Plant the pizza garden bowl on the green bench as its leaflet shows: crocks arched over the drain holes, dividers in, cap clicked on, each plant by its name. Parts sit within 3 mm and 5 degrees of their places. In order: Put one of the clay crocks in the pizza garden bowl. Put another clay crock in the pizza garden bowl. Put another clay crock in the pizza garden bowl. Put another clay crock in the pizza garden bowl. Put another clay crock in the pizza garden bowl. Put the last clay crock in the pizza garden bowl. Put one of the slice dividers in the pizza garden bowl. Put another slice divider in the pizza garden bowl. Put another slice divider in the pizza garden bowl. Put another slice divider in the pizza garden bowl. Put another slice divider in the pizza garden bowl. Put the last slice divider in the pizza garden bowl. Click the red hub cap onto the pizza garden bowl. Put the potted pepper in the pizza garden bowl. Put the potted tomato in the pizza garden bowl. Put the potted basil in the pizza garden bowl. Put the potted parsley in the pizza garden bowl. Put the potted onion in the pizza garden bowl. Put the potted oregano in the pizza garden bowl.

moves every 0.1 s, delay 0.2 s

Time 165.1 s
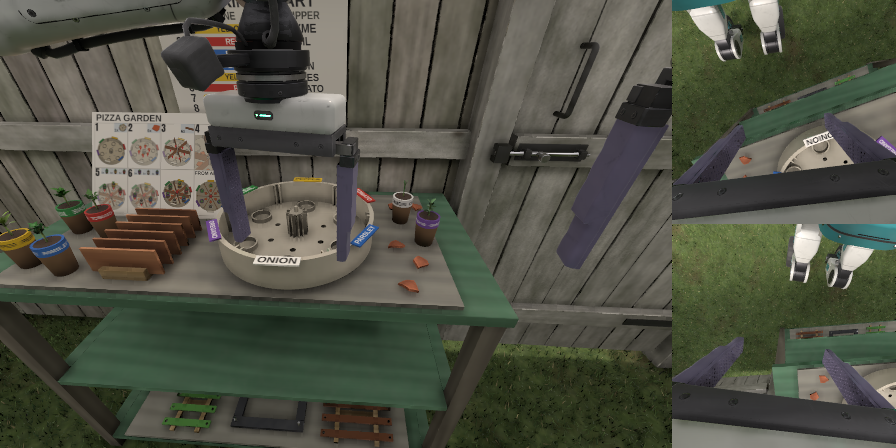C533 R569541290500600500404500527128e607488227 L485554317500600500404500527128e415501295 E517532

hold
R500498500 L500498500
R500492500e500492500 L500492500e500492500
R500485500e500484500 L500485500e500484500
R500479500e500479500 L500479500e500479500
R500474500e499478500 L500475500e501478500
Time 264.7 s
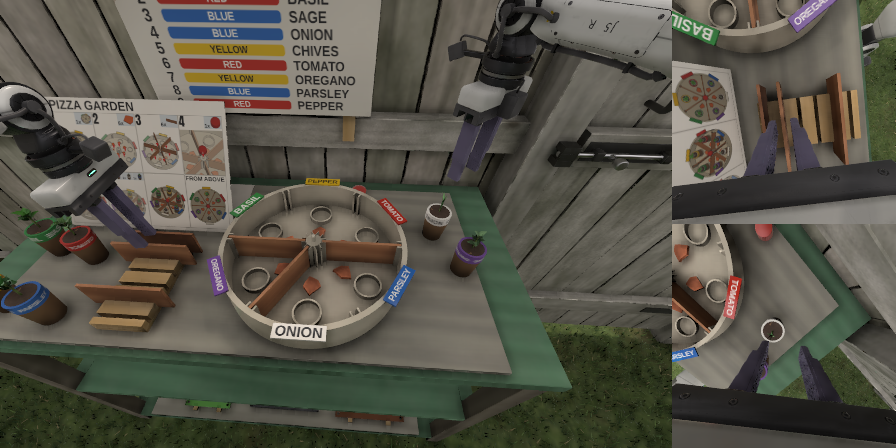C547 R565584364500600500581500558049e594518296 L403606336518598500496500400022e381528262 E495546

L500501500
L499509501
L499517501
L499521501499501500500
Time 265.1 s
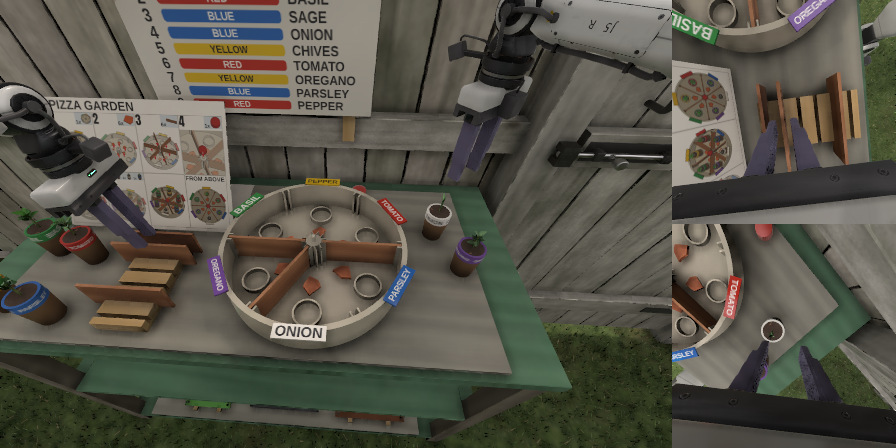C547 R565584364500600500581500558049e594518296 L403609336517598500496500400022e381529263 E495546

L500520501
L500516501
L500512500
L500506500
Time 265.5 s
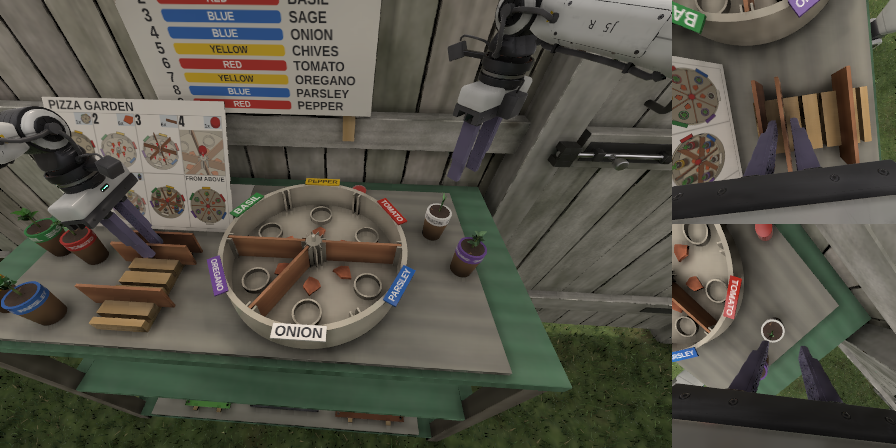C547 R565584364500600500581500558049e594518296 L403616336518598499495499400022e382533264 E495546

L500502500
hold
hold
L500500500500500500478
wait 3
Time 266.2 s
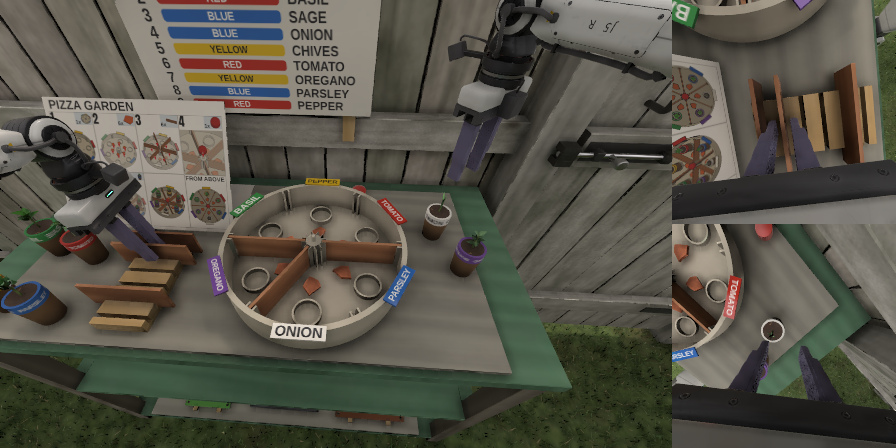C547 R565584364500600500581500558049e594518296 L403618336517598499495500400022e382533264 E495546

hold
hold
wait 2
L500486500
L500470500
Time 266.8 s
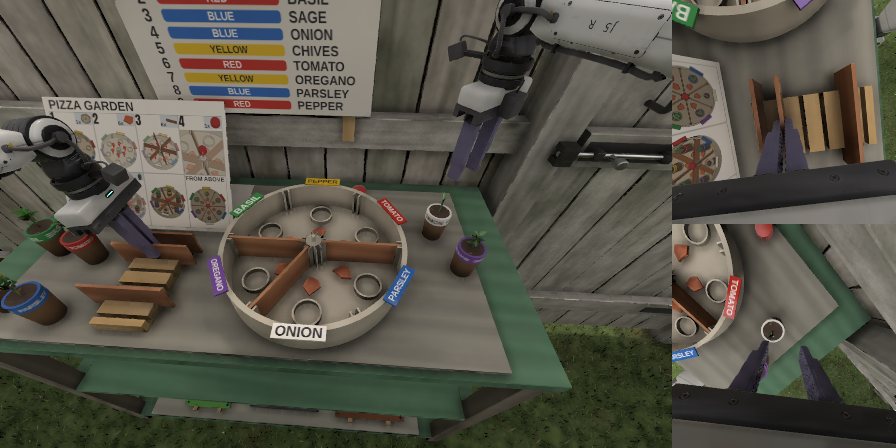C547 R565584364500600500581500558049e594518296 L403618336517598499495500400005e382533264 E495546

L502460500e500480498
L505459501500498500500
L517464504500495500500
L530472507499492500500
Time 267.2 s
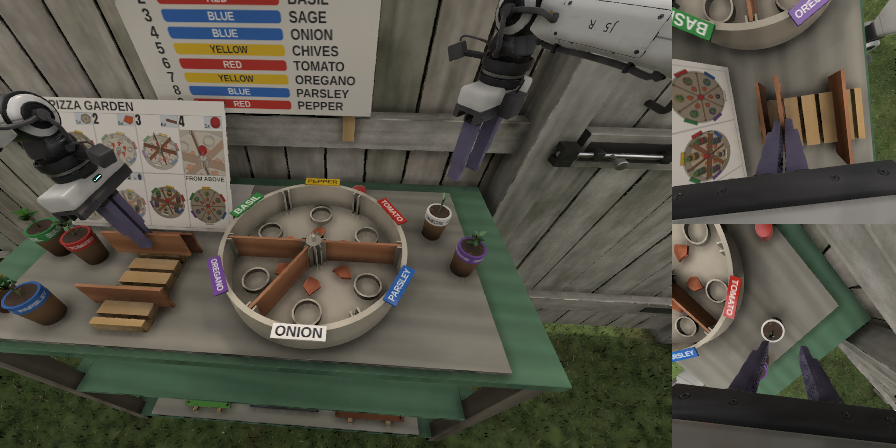C547 R565584364500600500581500558049e594518296 L404605336517598499496500400005e382526263 E495546

L542480510499488500500
L550488511500485500500
L553494511500484500500
L554497512500484499500e522491517
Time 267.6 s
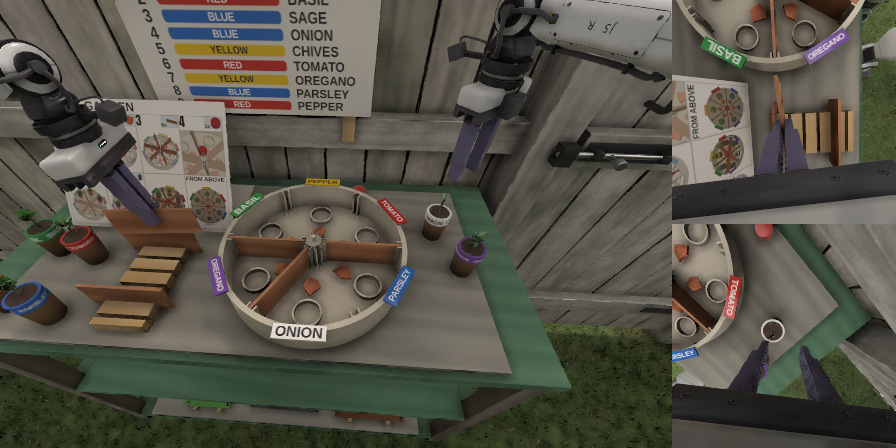C547 R565585364500600500581500558049e594518296 L418594340517599501511499401005e387521268 E495546

L554499512501484499500
L553499512501484500500
L553499512500484500500
L554499512500483499500
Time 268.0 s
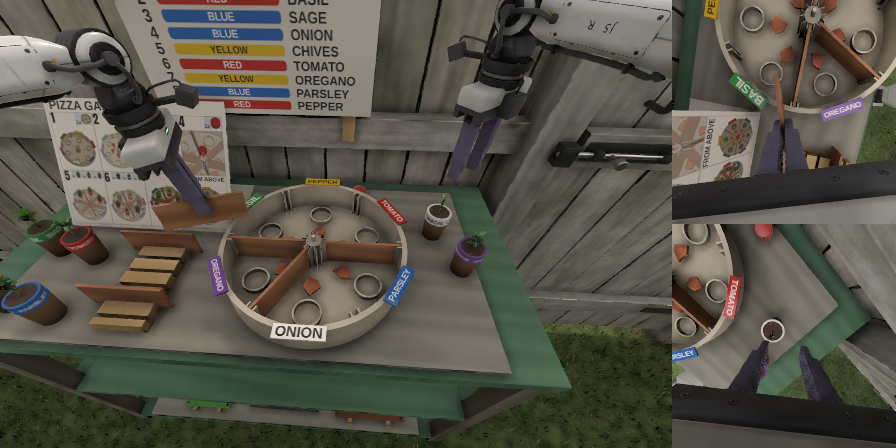C547 R565584364500600500581500558049e594518296 L444593346516599506537500407005e398518276 E495546

L554500512501483499500
L553500512501484500500
L553499512500484500500e545496515
L553499512500484500500e548497512
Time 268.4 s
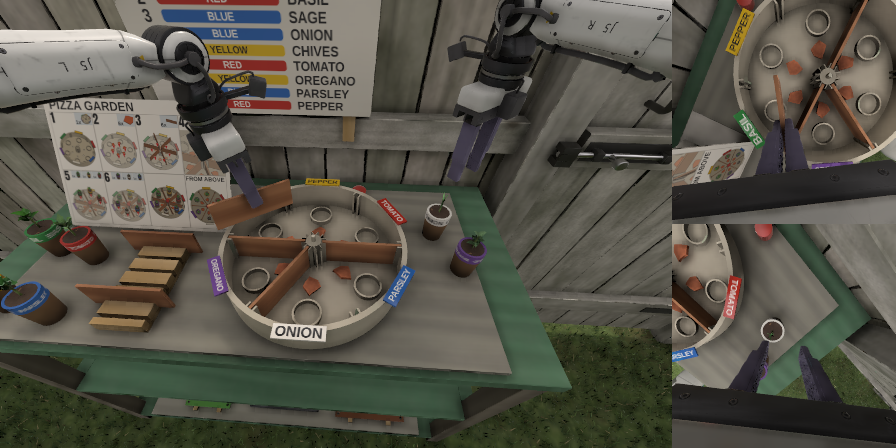C547 R565584364500600500581500558049e594518296 L468593352514599510559500419005e415517285 E495546

L552499512501484500500
L551500511501485500500
L544501510501487500500
L536504508501489499500
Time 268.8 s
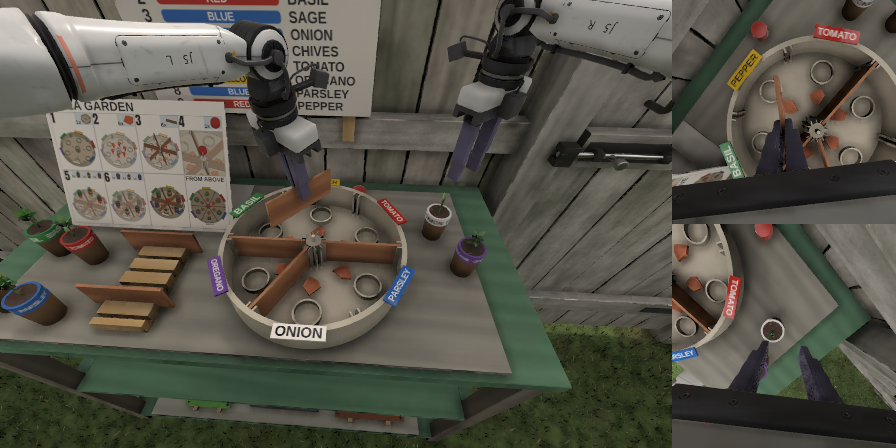C547 R565584364500600500581500558049e594518296 L491592357511599512577499436005e437518290 E495546

L523510506501493499500
L511515503501496500500
L504510502
L501503500500500500500
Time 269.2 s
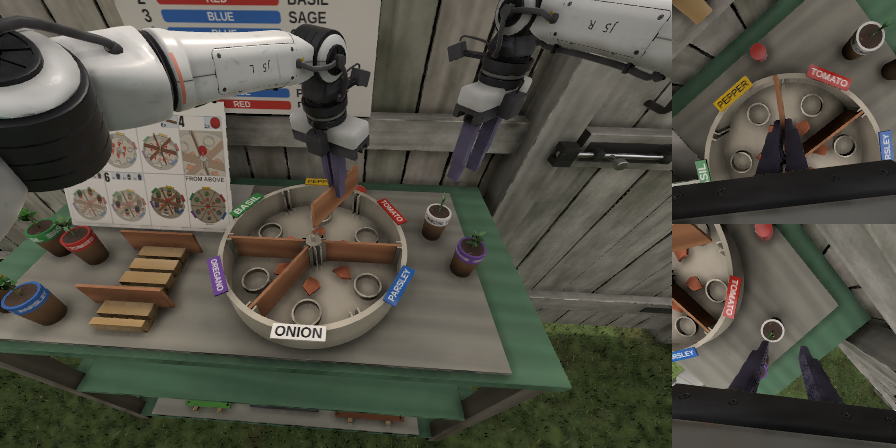C547 R565584364500600500581500558049e594518296 L502596359510598514584500446005e449522291 E495546

hold
hold
hold
hold
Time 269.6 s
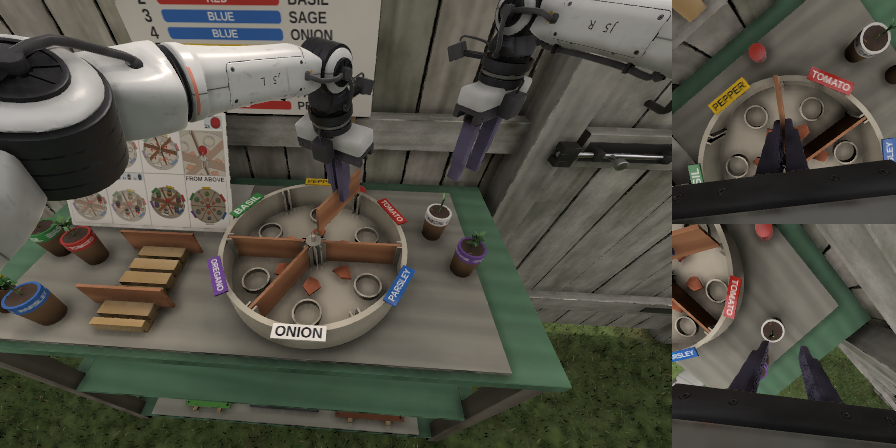C547 R565584364500600500581500558049e594518296 L502597359510599514584500446005e450523291 E495546

L500502501
L500505501
L500507501
L500506500
L500507500
